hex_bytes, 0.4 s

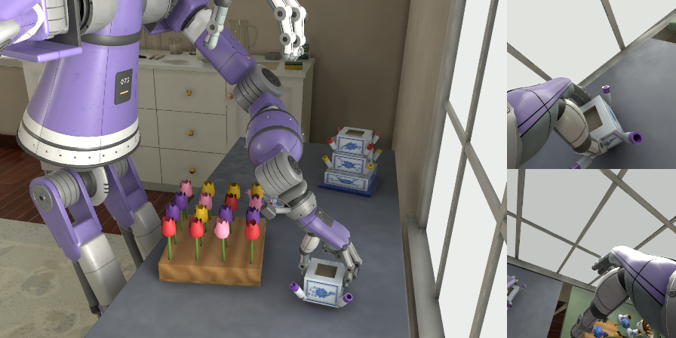R -2 96 602, 0 100 0, 89 0 -46, 96, tips 15 -12 123, 21 106 124, 4 106 125, -13 107 122. L 145 567 778, 0 100 0, -95 0 30, 65, tips 15 -7 125, 24 -87 125, 7 -87 125, -10 -41 59. Base. Camera 622, 0 40 92, 100 -1 0

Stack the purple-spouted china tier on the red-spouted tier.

8008008008008008000008008008008008008008008008008008008007FF7FE7DC8008008007BA80284A8188017D17FF7F87D180D8007F37E9800800800
